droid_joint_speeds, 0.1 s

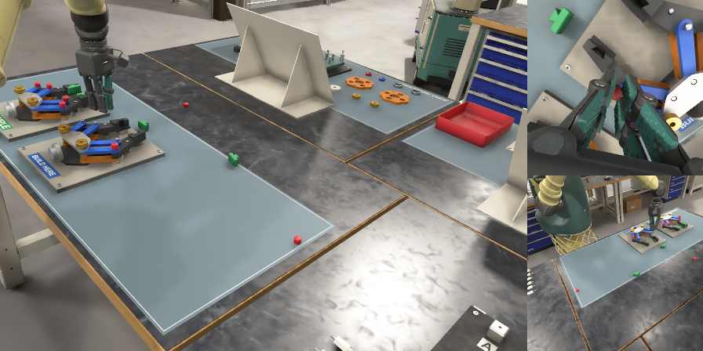R joints 138 -6 20 90 -13 -49 123, 791 12 107, 1 -1 -100, -100 9 -1, 11. Torso joints 561. Base. Camera -188 -677 648, 82 19 -54, 28 -95 9

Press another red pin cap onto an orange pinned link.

[-0.02, -0.05, 0.02, 0.15, -0.02, 0.18, 0.08, 1.00, 0.019, 0.000, 0.000, 0.00]
